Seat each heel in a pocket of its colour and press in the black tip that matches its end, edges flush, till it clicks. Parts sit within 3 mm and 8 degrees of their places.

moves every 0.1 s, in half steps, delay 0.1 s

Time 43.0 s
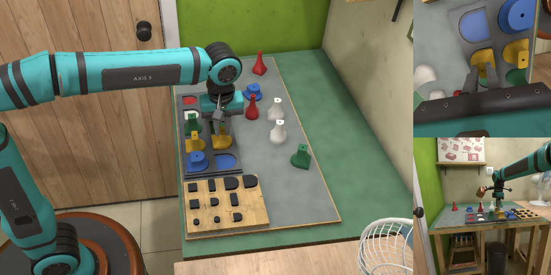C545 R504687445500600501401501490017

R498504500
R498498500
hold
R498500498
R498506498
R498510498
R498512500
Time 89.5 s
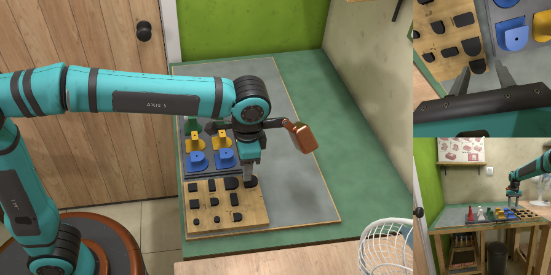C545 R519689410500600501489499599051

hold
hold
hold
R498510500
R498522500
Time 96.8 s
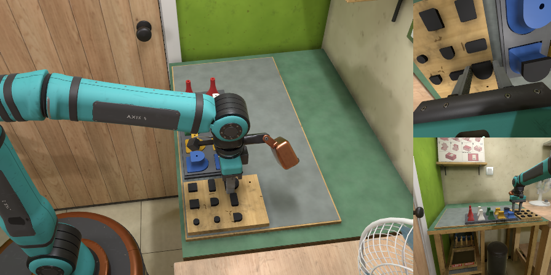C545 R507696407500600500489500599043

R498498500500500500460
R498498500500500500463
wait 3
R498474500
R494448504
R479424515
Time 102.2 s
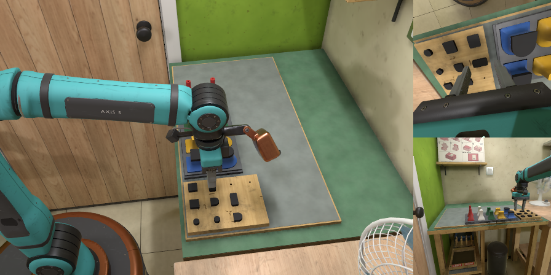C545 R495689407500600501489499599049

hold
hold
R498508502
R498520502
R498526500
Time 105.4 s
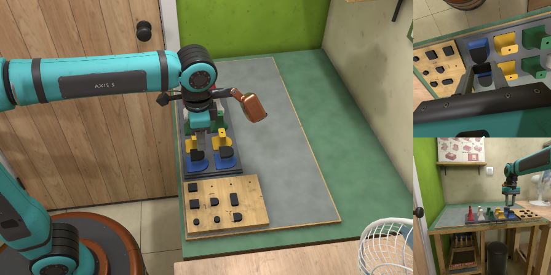C545 R488678430500600499489501599035

R476514575
R483522549
R493518524
R496510508
hold
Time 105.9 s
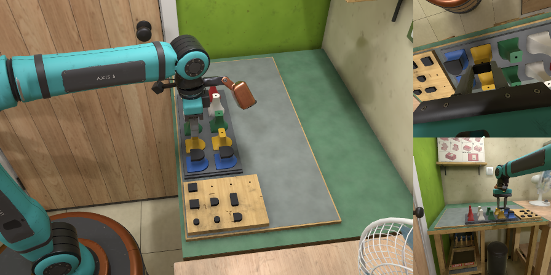C545 R484681443500600500489500599035

hold
hold
R498502500
R496506500
R496512500
R498516498
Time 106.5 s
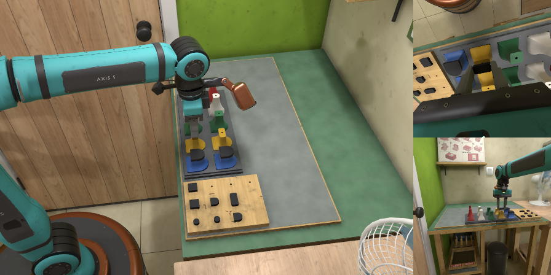C545 R484682443500600500489500599035

hold
hold
R498502500
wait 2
R498510500
R498516500
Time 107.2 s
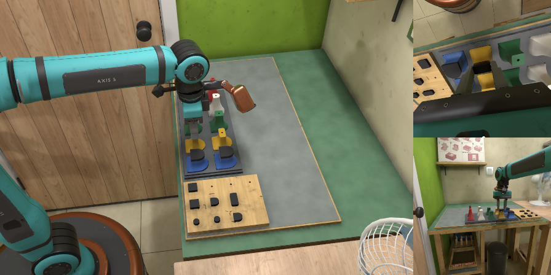C545 R484684443500600500489500599035

R498522500
R498522500
R498522500
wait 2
R498506500
R498500500500500500512
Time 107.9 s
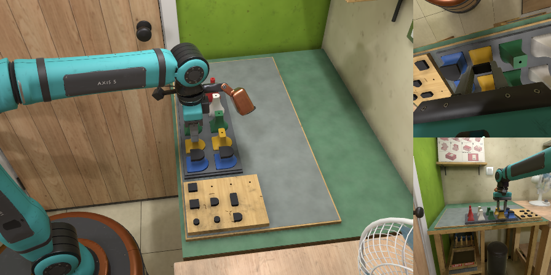C545 R484686443500600500489500599035

hold
hold
R498496498
hold
hold
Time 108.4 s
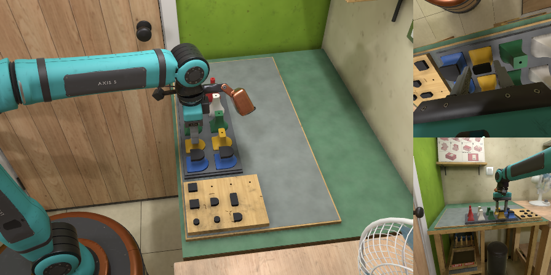C545 R484686443500600500489500599047

R498498500
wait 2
R500476496
R505458486
R518454461
R532468432
R545488408
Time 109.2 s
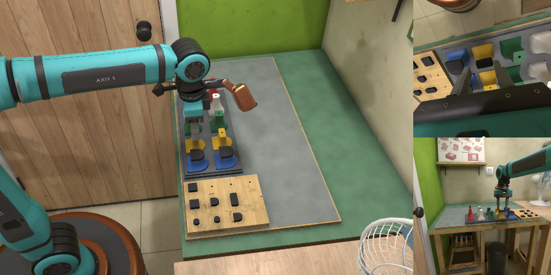C545 R486680439500600500489500599047

R552502399
R554514395
R554520395
R552526395
R552526395
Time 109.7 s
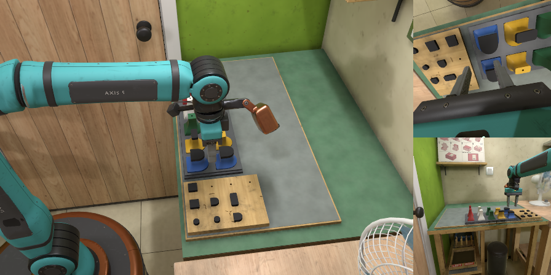C545 R497681419500600501489499599047

R552530399
R547532407
R536534428
R523532451
R509520476
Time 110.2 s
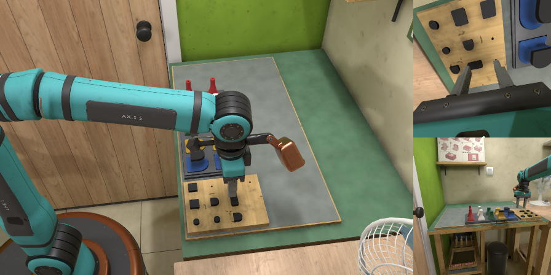C545 R509689396500600501489499599047

hold
hold
hold
R498512500
R498522500
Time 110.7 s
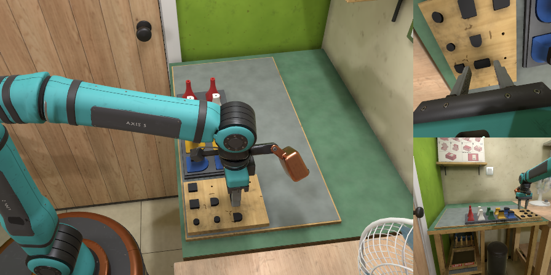C545 R510691394500600500489500599047

R498528500
R498522502
R498512502
hold
hold
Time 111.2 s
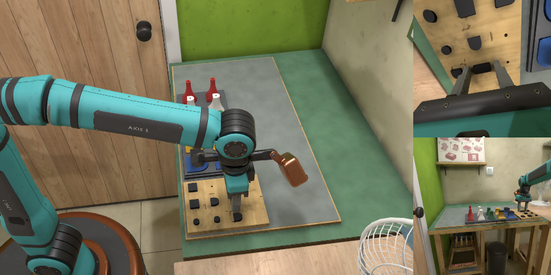C545 R509696394500600500489500599047

R498498500500500500460
R498498500500500500460
R498498500500500500460
R498498500500500500490
R498498500500500500490
R498498500500500500490
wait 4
R498474500
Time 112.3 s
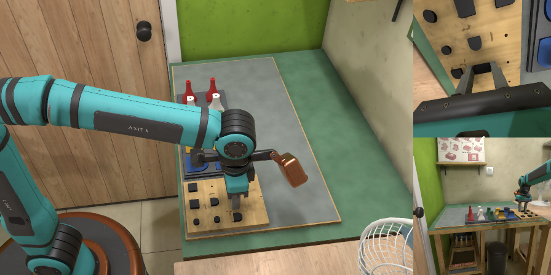C545 R509696394500600500489500599035

R498450504
R497436520
R494440542
R490452574
R486460597
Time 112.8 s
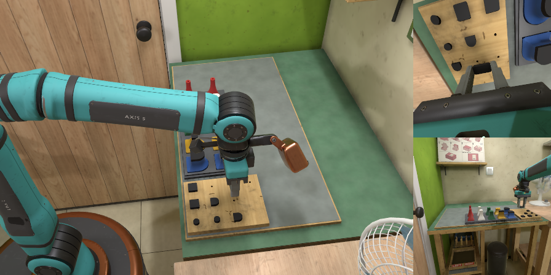C545 R509685401500600500489500599035

R484468613
R483474619
R483476621
R483480621
R483486617
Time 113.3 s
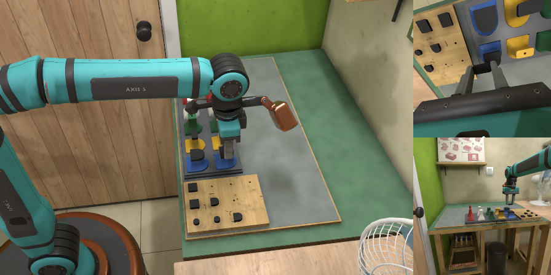C545 R506679427500600499489501599035

R484494609
R487506585
R491516558
R494516528
R497508510
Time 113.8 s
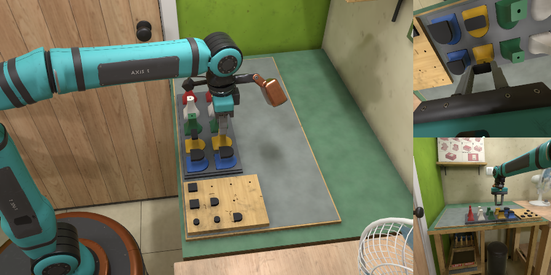C545 R503681445500600500489500599035

hold
hold
R498502498
R498506498
R498512498
R498516498
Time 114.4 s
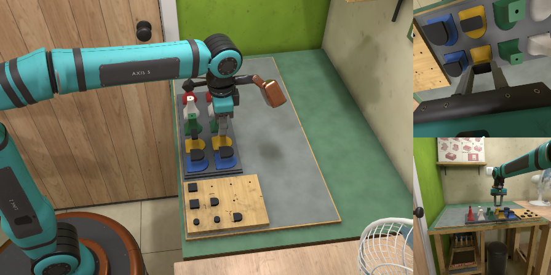C545 R503682445500600500489500599035

R498512500
hold
hold
R498510498
R498518498
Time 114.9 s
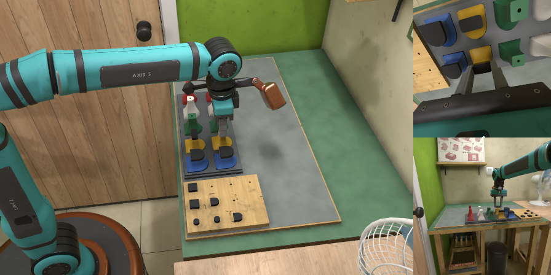C545 R503684445500600500489500599035

R498522498
R498522500
R498520500
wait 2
R498506498
R498500498500500500512
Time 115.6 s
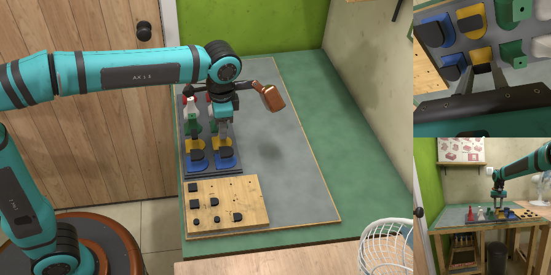C545 R503686445500600500489500599035

hold
R498496500
hold
hold
hold
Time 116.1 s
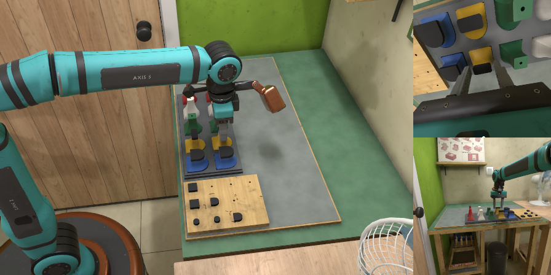C545 R503686445500600500489500599047

R496474494
R491454485500500500489
R478450459
R462468428
R451492403
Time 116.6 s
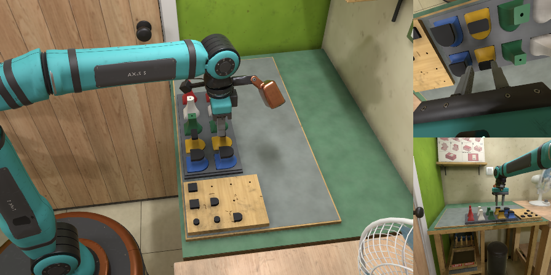C545 R501679439500600500489500599036

R444506393
R444520391
R444526391
R448534395
R451538403
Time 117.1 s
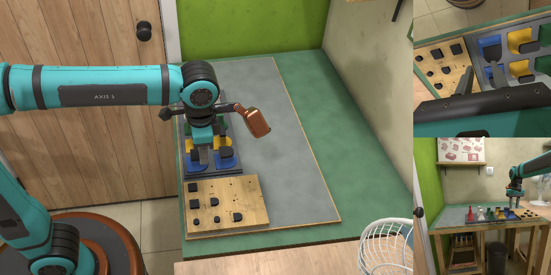C545 R488684415500600501489499599036

R464542428
R477538455
R489526479
hold
hold
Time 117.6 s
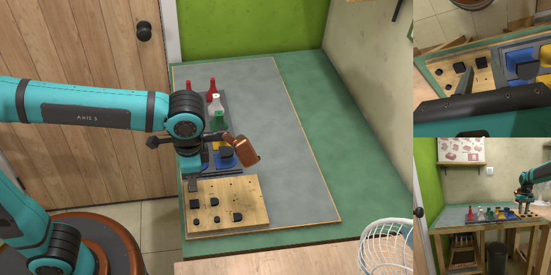C545 R483691405500600501489499599036

hold
R498510500
R496522500
R496528500
R498522500
R498512500
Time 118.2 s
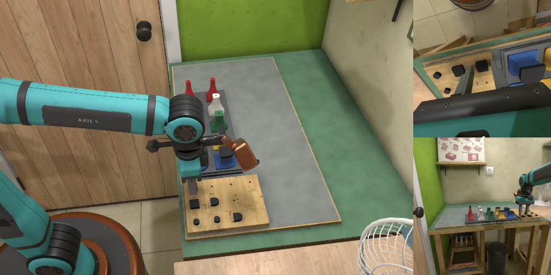C545 R483695405500600500489500599036

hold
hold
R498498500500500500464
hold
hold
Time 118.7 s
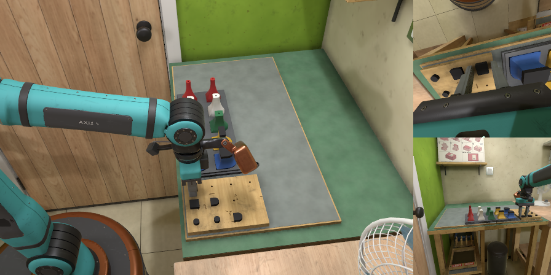C545 R483696405500600500489500599023

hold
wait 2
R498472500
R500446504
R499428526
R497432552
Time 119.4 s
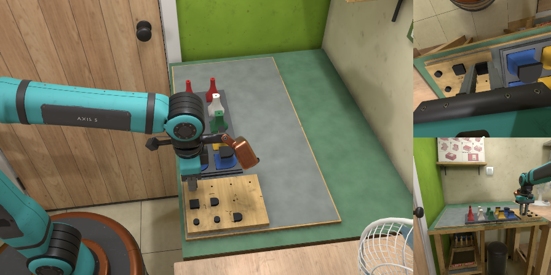C545 R483689406500600500489500599023

R495444586
R496456608
R495466624
R495472628
R495474630
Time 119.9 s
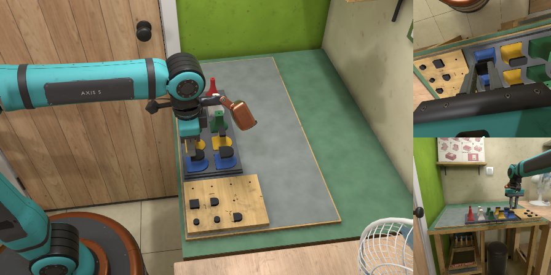C545 R483679429500600499489501599023

R495478628
R495484626
R495492620
R497506596
R496518566
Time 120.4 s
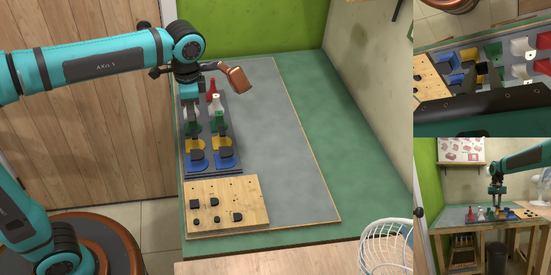C545 R482676457500600499489501599023

R496516532
hold
hold
hold
hold
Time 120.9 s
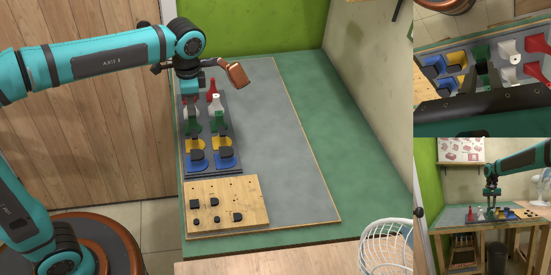C545 R482678461500600500489500599023

R500504498
R498508498
R498514498
R498516500
R498512500
hold
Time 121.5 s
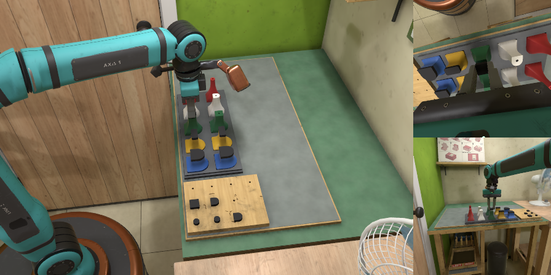C545 R482681461500600500489500599023

hold
hold
R498508500
R498514500
R498520500
R498522500
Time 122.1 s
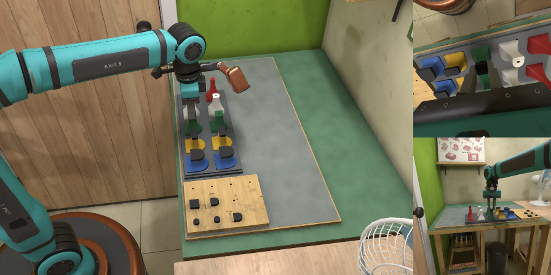C545 R482682461500600500489500599023

R498520500
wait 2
R498506500
R498500500500500500512
hold
R498498498
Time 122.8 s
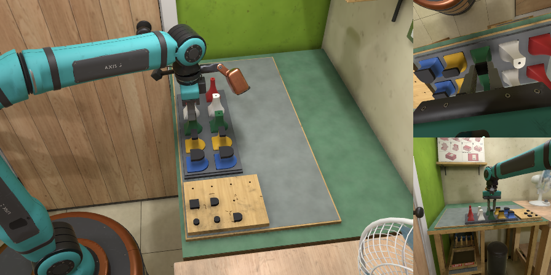C545 R482683461500600500489500599029

hold
hold
hold
R498474494
R499454484
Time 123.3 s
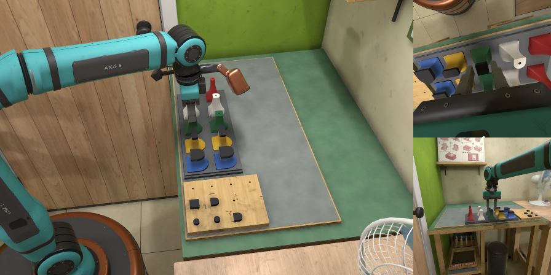C545 R482683460500600500489500599035

R501448452
R503462418
R504484390
R503500378
R503512374
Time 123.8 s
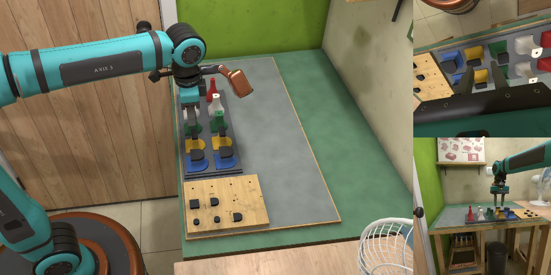C545 R483676443500600501489499599035

R503518374
R503522374
R503526376
R505528376
R505532378
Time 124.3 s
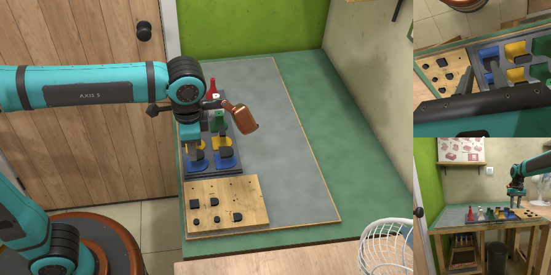C545 R484681415500600501489499599035

R503534380
R502536390
R503538416
R501536444
R500526472
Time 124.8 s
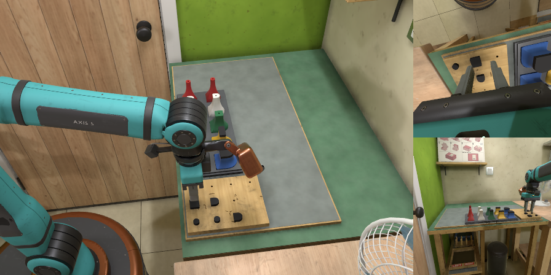C545 R485689393500600501489499599035

hold
hold
hold
R498510500
R498522500
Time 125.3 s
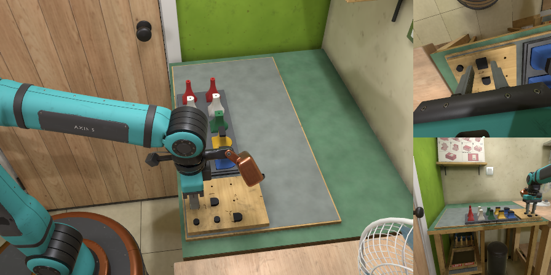C545 R485691392500600501489500599035

R498528500
R498522500
R498512500
hold
hold
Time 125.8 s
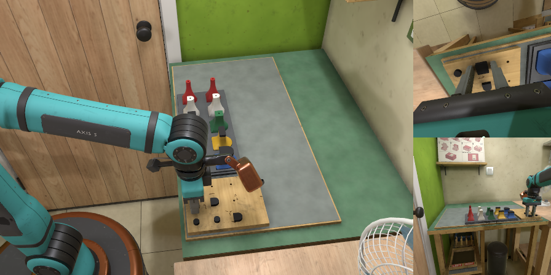C545 R485696392500600500489500599035

R498498500500500500465
hold
hold
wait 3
R498470500
R500442506
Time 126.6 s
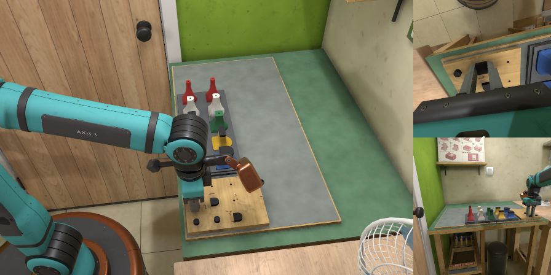C545 R485695392500600500489500599023

R504428530
R513436561
R521450593
R525462616
R529470628
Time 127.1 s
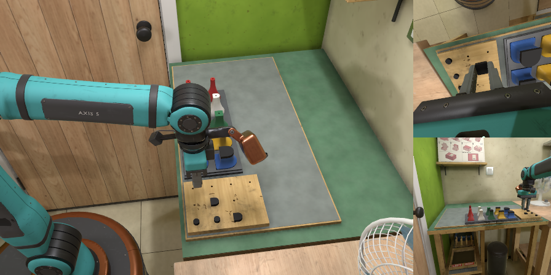C545 R488682406500600500489500599023

R529474632
R529476632
R528478634
R530480634
R530484634
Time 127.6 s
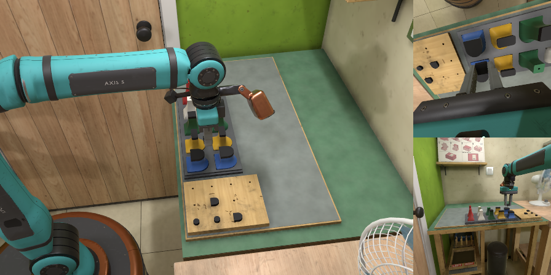C545 R495677436500600500489501599023

R529490630502502500500
R527496626
R522508601
R516516571
R506516536
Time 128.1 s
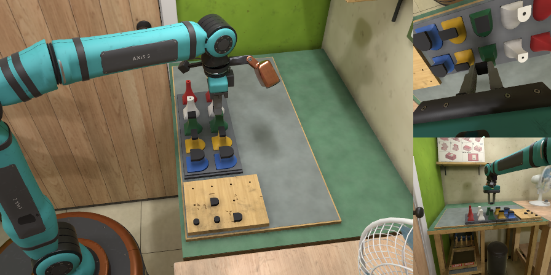C545 R501677461500600500490500599023

hold
hold
hold
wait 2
R498502498
R498506498
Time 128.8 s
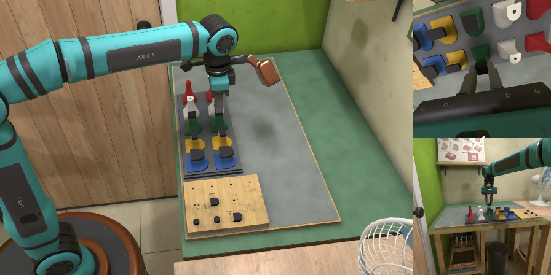C545 R502679463500600500490500599023

R498514498
R498516498
R498512498
hold
hold
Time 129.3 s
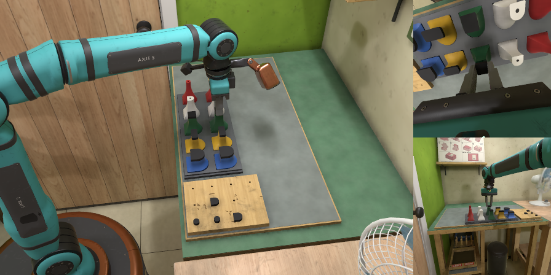C545 R502681463500600500490500599023

hold
hold
R500506498
R500514498
R500520498
R500522498
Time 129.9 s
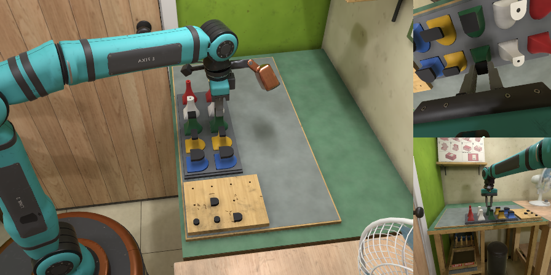C545 R502682463500600501490499599023

R500520498
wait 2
R498506498
R498500498498500500512
R498498498
hold
